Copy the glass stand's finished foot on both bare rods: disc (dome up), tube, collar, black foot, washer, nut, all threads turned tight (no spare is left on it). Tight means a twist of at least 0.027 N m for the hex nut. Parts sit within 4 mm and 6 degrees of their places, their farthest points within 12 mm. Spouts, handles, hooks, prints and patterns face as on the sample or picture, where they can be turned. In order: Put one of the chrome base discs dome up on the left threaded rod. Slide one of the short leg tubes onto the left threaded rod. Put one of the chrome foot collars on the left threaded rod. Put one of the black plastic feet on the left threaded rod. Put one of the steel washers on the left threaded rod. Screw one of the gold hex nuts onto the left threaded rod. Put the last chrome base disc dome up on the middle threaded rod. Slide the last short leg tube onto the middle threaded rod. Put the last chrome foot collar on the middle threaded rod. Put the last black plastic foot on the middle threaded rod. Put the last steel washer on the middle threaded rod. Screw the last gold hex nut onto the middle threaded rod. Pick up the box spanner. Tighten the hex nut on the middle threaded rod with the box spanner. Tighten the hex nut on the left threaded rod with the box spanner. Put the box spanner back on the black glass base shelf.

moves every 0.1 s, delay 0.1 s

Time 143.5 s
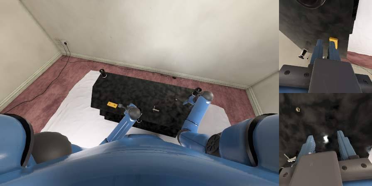C558 R608697338489598515582518445054e569650265 L472690327469582547445525420015e442653238 E500559

R496504509502516506500 L469501500500485489500
R496504509502516506500 L469501500500485489500
R496504509502517507500 L469500500500485490500
R496504509502517507500 L469500499499485490500
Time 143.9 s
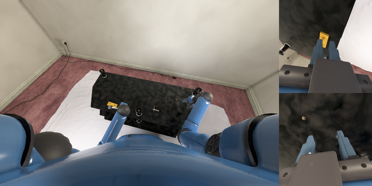C558 R607699342484596521563526427054e569650265 L458691327473587541470533410015e441652232 E500559

R496504508502516507500 L469501500499485490500
R496504508501516508500 L469501500499484491500
R496504508501516508500 L469500500498484491500
R496503509501516507500 L469500500498484492500
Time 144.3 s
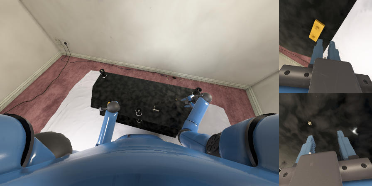C558 R605701346479594528539534414054e569650265 L444691327478592533498533406015e444652230 E500558

R496503509501515508500 L468500500498484492500
R496504509500515509500 L469501500498484492500
R496504508500516509500 L469501500497484492500
R496504508500515509500 L469500500497483493500
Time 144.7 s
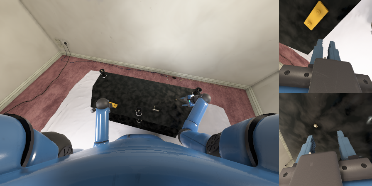C558 R603703350475591534513538408054e570650266 L430692327484595525526529408015e448652234 E500558

R496503508500515509500 L469500500497483494500
R496503509500515509500 L469500499497484494500
R496504509500515510500 L469500500497483494500
R496504509499514510500 L469500500496483494500
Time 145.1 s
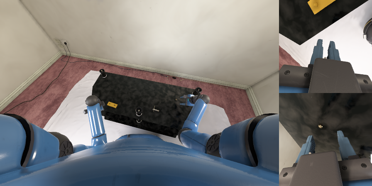C558 R601704353471587540485537408054e570649266 L416692327489598517551521417015e448653242 E500559

R496503508499514510500 L469500500496483494500
R496503508499514511500 L469500500496483495500
R497504508499514511500 L469500499495483495500
R496504508499514511500 L469500499495483495500
